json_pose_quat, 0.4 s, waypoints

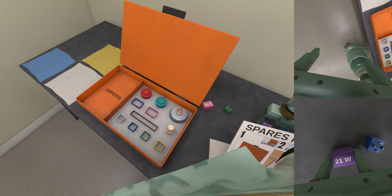R 209 -633 26, 1 -1 -100, -75 -66 0, 49. L 438 364 401, 0 0 -100, 0 -100 0, 110. Base. Head -17 54. Camera 117 -21 620, 56 -17 -81, -29 -96 0
{"right": {"position": [0.209, -0.633, 0.026], "rotation": [0.002, 0.912, -0.410, 0.007], "gripper": 0.049}, "left": {"position": [0.438, 0.364, 0.401], "rotation": [0.000, 1.000, 0.000, 0.000], "gripper": 0.110}, "base": [0.000, 0.000, 0.000], "head": [-0.299, 0.950]}

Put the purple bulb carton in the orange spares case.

{"right": {"position": [0.209, -0.632, 0.038], "rotation": [-0.002, 0.911, -0.413, 0.000], "gripper": 0.048}, "left": {"position": [0.439, 0.363, 0.401]}, "base": [0.000, 0.000, 0.001], "head": [-0.296, 0.950]}
